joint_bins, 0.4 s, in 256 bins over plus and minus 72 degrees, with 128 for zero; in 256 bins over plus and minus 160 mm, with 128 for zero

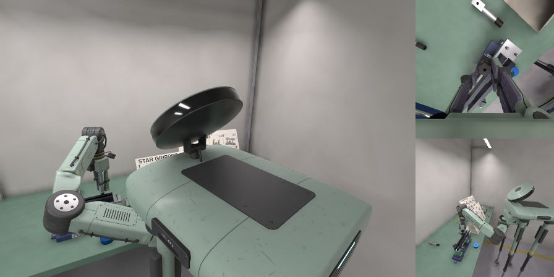R joints -69 110 69 99 -114 -106 -145, 669 120 1029, 1 0 -100, -95 -31 -1, 26. Torso joints 604. Base. Camera -287 359 1580, 69 -64 -33, -67 -74 3

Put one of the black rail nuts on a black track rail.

129 126 127 129 130 127 138 0 128 128 128 128
